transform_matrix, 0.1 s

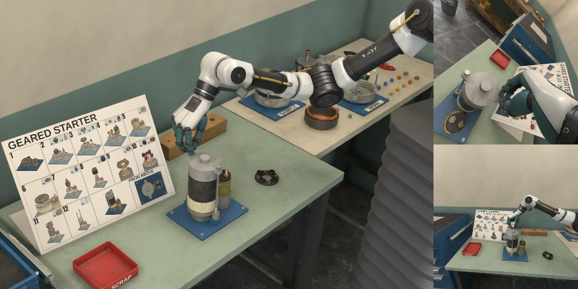R 550 -403 206, 1 0 -100, 95 32 1, 3, tips 15 39 123, 25 56 126, 6 57 125, -10 40 62, -21 40 57. Base. Camera 1197 760 1107, -44 -71 -56, -86 50 5
matrix: -0.316 0.949 0.006 0.550 0.949 0.316 0.000 -0.403 -0.002 0.005 -1.000 0.206; gripper: 0.003; thumb: 0.015 0.039 0.123; index: 0.025 0.056 0.126; middle: 0.006 0.057 0.125; ring: -0.010 0.040 0.062; little: -0.021 0.040 0.057
base: 0.000 0.000 0.000

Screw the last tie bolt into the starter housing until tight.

matrix: 0.166 0.986 0.004 0.549 0.986 -0.166 -0.002 -0.402 -0.001 0.004 -1.000 0.206; gripper: 0.000; thumb: 0.017 0.052 0.118; index: 0.022 0.047 0.123; middle: 0.005 0.048 0.120; ring: -0.010 0.040 0.059; little: -0.020 0.041 0.055
